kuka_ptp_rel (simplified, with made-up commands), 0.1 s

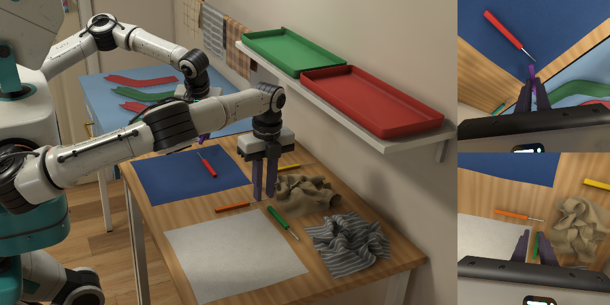R joints 114 21 -125 61 -57 80 -62, 589 -202 831, 0 0 -100, 100 4 0, 23. L joints 111 17 -110 78 -85 88 -68, 563 143 837, 18 25 -95, -82 58 0, 10. Torso joints 197. Base. Camera 96 -1138 1554, 34 80 -50, 92 -39 0

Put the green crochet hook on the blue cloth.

R: PTP_REL {A1 -0.46, A2 0.71, A3 0.07, A4 -1.16, A5 -0.26, A6 0.36, A7 -1.82}
L: PTP_REL {A1 -0.18, A2 -1.93, A3 0.24, A4 -1.03, A5 0.87, A6 1.00, A7 3.83}
L: GRIP(7.2)
